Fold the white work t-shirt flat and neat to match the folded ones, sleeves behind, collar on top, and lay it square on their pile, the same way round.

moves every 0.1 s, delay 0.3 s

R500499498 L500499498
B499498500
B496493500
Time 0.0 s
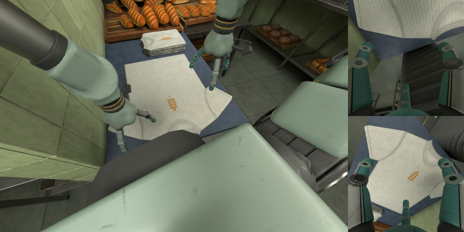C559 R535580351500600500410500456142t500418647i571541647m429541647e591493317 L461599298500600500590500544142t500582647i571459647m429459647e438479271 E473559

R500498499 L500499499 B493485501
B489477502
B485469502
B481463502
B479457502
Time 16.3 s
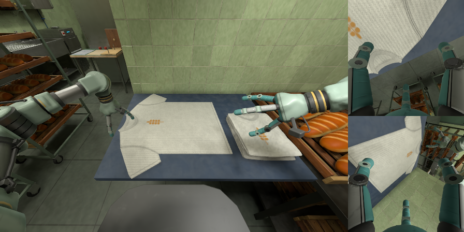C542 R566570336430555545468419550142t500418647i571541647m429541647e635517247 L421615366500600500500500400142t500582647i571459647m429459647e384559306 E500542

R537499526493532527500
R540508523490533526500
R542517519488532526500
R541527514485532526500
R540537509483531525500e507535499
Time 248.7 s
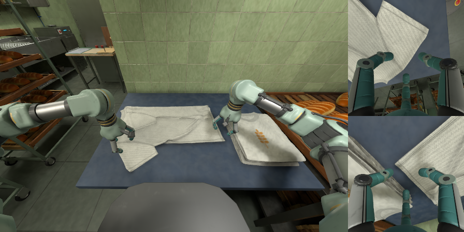C542 R566620358500600505456496590063t500461646i534520646m466520647e613571303 L441613330500600507507506400062t500539647i534480647m466481647e376556298 E500542

R500514497499492500500 L509520482498506500500
R500514497499493500500 L507521487
R500514498499494500500 L504522490
R499512498499495500500 L503522493e503523499
R499511498500496500500 L502522494e502522498
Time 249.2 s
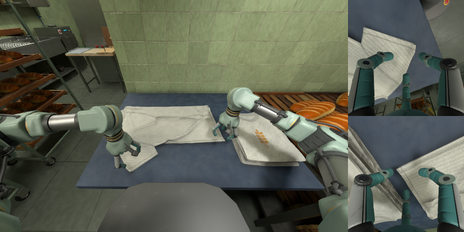C542 R566627356500600502440499580063t500461646i534520646m466520647e613576302 L447623318500600501492501400062t500539647i534480647m466481647e379562301 E500542

R500509499500497500500 L501518496
R500507499 L500512498500500500500
R500505499 L500507499
R500506499 L500507499
R500506499 L500507499
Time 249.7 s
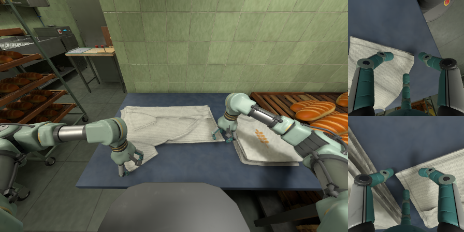C542 R566634355500600500434500575063t500461646i534520646m466520647e612581301 L448634315500600500491500400062t500539647i534480647m466481647e380571300 E500542

R500506499 L500506499
R500504499 L500503499
L500501499
hold
Ri500500501
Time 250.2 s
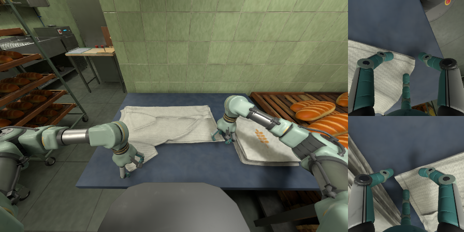C542 R566637355500600500433500575063t500461646i534520646m466520647e611583301 L448637315500600500491500400062t500539647i534480647m466481647e380573300 E500542

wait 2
Ri499500500m500499500 Lm501500500
hold
L499500500
hold
L499500500
Li499500500m500499500
hold
R500499499
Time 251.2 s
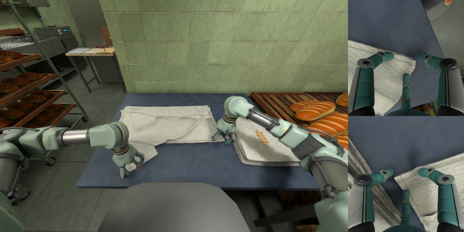C542 R566637355499600500433499575062t500461646i534520647m466519646e611583301 L448638316500600500491500400061t500539647i534481647m467481647e380574300 E500542

Rt500504500i496498500m504498500 Lt500496500i496502500m504502500
Rt500505500i496497500 L500500500t500495500
Ri496497500m504498500 Lt500495500i496502500
Rt500505500i496497500m504498500 Lt500495500i496502500m504503500
Rt500505500i496497500m504498500 Lt500495500i496502500m504502500
Ri495498500m504498500 Lt500495500i496502500m504502500
Rt500505500i495498500m504498500 Lt500495500i496502500m504502500
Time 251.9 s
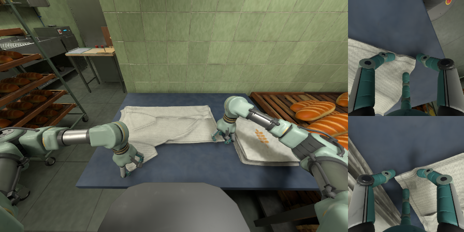C542 R566637355500600500433500575054t500465646i530517647m469518646e611583301 L448638316500600500491500400053t500534647i531483646m470483646e380574300 E500542

Rt500505500i495498500m504498500 Lt500495500i496502500m504502500
Ri495497500m504498500 Lt500495500i496502500m504502500
Rt500505500i495497500m504497500 Lt500495500i496502500m504502500
Rt500505500i495497500m504497500 Lt500495500i496502500m504503500
Ri495497500m504497500 Lt500495500i496502500
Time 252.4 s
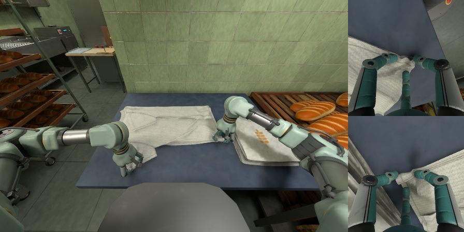C542 R566637355500600500433500575040t500474646i524514647m475515646e611583301 L448638316500600500491500400039t500525647i525486646m476486646e380574300 E500542

Rt500505500i495497500m504498500 Lt500495500m504503500
Rt500505500i495497499m504498500 Lt500495500i496502500m504502500
Ri495496499m504498500 Lt500495500m504502500
Rt500505500i495497499m504497500 Lt500495500i497502500m504502500
Rt500505500i496497500m504497500 Lt500495500i497502500m504502500
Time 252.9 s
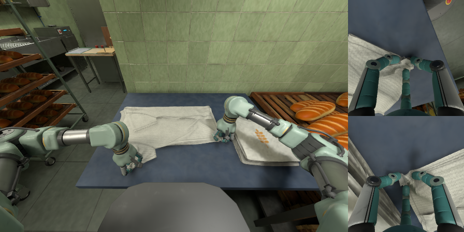C542 R566637355499600500433499575029t500480646i519511647m479512647e611583301 L448638316500600500491500400028t500519647i521488646m480488646e380574300 E500542

Rt500505500i496498500m504497500 Lt500495500i497502500m504502500
Rt500505500i496498500m504497500 Lt500495500i497502500m504502500
Rt500505500i495497500m505497500 Lt500495500i497502500m504503500
Rt500505500i495497500m505497500 Lt500495500i496502500
Rt500505500i495497500m505497500 Lt500494499m504503500
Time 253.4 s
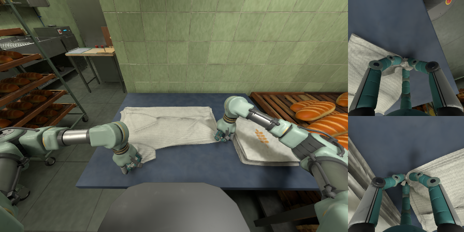C542 R566637355500600500433500575015t500487647i514508647m485509647e611583301 L448638316500600500491500400015t500511647i517490646m486491646e380574300 E500542

Rt500506499i494496499m505497499 Lt500494499i496502500m504503500
Rt500507499i493496499m506497499 Lt500494499i496503500m504503500
Rt500503499i498498498m506496499 Lt500495499i495503500m501501499
Rm506496499 Lt500498499i495503500
Rt500505498i495496497m504497498 Li494504499
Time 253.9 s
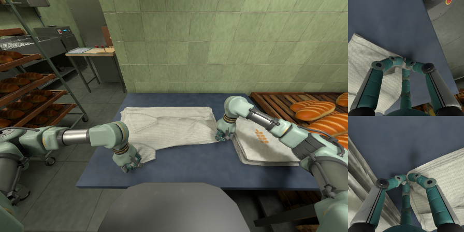C542 R566637355499600500433499575007t500491648i510507649m489507648e611583301 L448637316500600500491500400008t500506648i514492647m488492648e380573300 E500542

Rt500512494i487491493m510493493 Lt500493496i494504496m507505496
Rt500517491i479487488m517489488 Lt500486493i487508491m515509492
Rt500520488i476485483m522486484 Lt500481489i480512486m521513487
Lt500481489i479513486m522514486
L500500499m521514486
R499500500
hold
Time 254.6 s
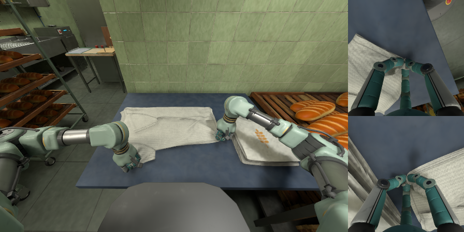C542 R566637355500600500433500575004t500492648i509506648m491507647e611583301 L448638316500600500491500400005t500505647i511492647m489492647e380574300 E500542

L500500500
hold
R499500500
L500500500
hold
R499500500 L500500500
L500500500
R499500500
R499500500 L500500500
